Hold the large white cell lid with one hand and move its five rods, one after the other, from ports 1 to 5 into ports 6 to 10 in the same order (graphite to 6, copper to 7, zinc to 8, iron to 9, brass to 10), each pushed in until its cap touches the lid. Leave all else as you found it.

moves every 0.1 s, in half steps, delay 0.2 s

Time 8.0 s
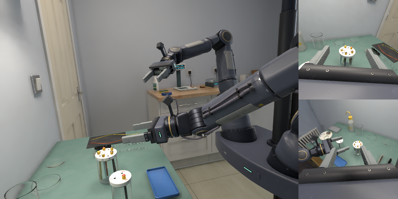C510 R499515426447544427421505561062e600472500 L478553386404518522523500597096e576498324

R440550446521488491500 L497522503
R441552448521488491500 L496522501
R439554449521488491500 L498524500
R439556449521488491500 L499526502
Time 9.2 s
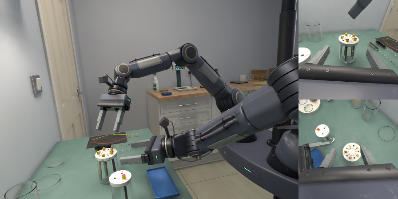C510 R457553391477579443408501539062e541493456 L475570387404517522523500597096e565513322

hold
hold
hold
hold
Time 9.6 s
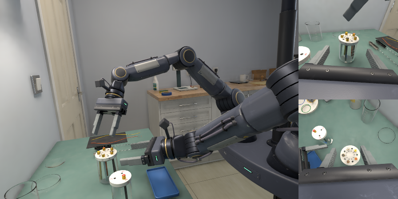C510 R456554390476579443408500539062e541493455 L475571387404517522523500597096e565513321

R502496501
hold
hold
R502498501
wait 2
R502502501500496500500 L483502506
R500508502500494500500 L463504511
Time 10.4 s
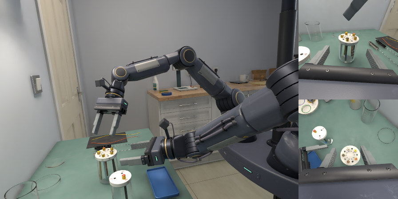C510 R456554390476579443408500539062e541493455 L475571387404518522523500597096e565513321

R499510502500496500500 L448506514
R502508500500496500500 L442508516
R502506501500494500500 L438508516
R500508502500494500500 L440508516
